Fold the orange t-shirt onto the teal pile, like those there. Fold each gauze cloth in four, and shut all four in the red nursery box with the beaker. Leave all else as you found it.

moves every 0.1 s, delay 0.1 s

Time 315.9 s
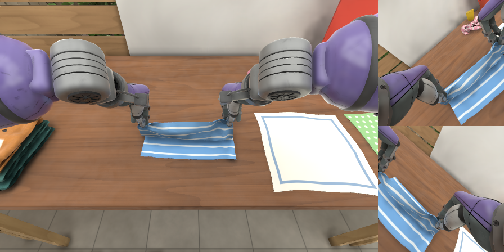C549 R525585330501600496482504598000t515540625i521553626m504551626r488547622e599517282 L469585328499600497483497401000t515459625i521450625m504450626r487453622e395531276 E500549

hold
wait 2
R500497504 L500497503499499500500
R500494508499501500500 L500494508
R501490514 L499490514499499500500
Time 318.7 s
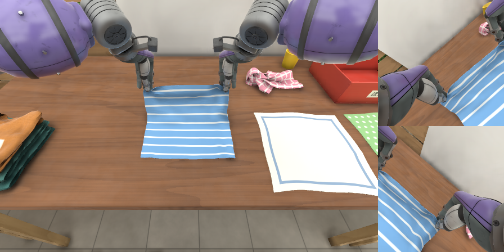C549 R526580359501600492485508598000t515540625i521553626m504551626r488547622e586517291 L468580359499600491487491401000t515458625i521450625m504450626r487453622e410529288 E500549

R502492484504502500500 L500492484504500499500e488494492
R503492478504502500500 L501491479504500499500
R502493476504502501500 L501493477504500499500
R502496477504502501500 L500496477504500499500
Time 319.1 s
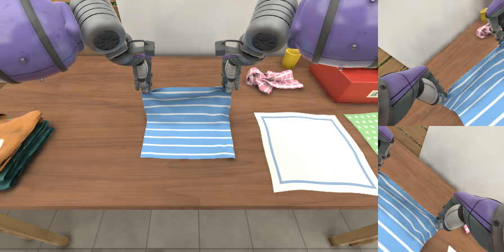C549 R527577353501600497487503599000t515540625i521553626m504551626r488547622e590515288 L469577352499600497487497401000t515458625i521451625m504450626r487453622e405527285 E500549

R501501478504501500500 L500501477504500499500
R501504477504501500500 L500504477505500500500
R500508477504501501500 L500508477505500500500
R501512477503501501500 L500512477504500499500
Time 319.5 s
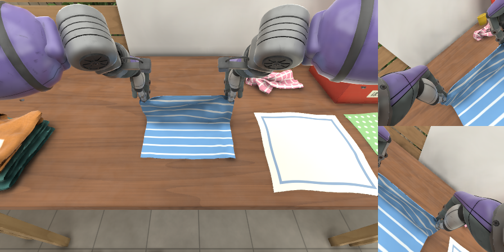C549 R527577345500600503489497599000t515540625i521553626m504551626r488547622e596515284 L469577344500600503487503401000t515458625i521451625m504450626r487453622e400528280 E500549

R500514479503501500500e508504495 L500514478503500499500
R500515480 L500515480503500499500
R500516482502500500500 L500516481503500500500e493506493
R501517483 L500517483502500500500
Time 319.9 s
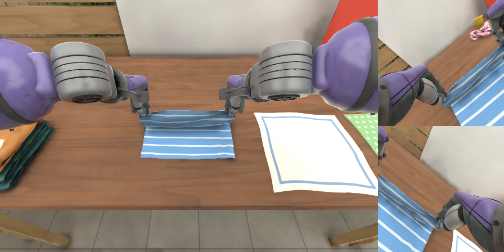C549 R527583335500600508490492599000t515540625i521553626m504551626r488547622e599517282 L469583334501600510487510401000t515458625i521450625m504450626r487453622e395532276 E500549

R501517484501500500500 L500517485
R500517486 L500518486501500500500
R500519487 L500519486502500500500
R501521487501500500500 L500521487
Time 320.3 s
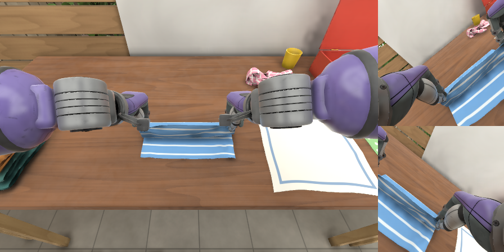C549 R527589329499600509490491599000t515540625i521553626m504551626r488547622e601522281 L469589328501599511488512401000t515458625i521451625m504450626r487453622e394535273 E500549

R501523488 L500523488
R500522490 L500522490501500500500
R500518493 L500518492
R500513495 L500513495e500504499
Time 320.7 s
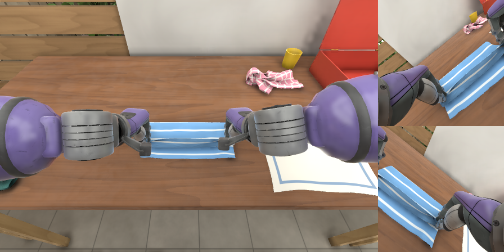C549 R528599324499599510490490599000t515540625i521553626m504551626r488547622e601528281 L469599323501599514488514402000t515458625i521451625m504450626r487453622e393541272 E500549

R500507497 L500507498
hold
R500501500
hold
hold
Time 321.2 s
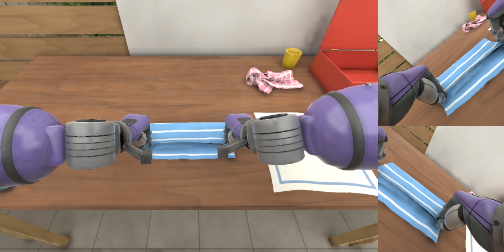C549 R528602323499599510490490599000t515540625i521553626m504551626r488547622e601530281 L469602322501599514487514402000t515458625i521450625m504450626r487453622e393542271 E500549

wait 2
R500497501 L500497501
R500493503 L500494502
R501489505 L500489504
R501486507e500487500 L500486506
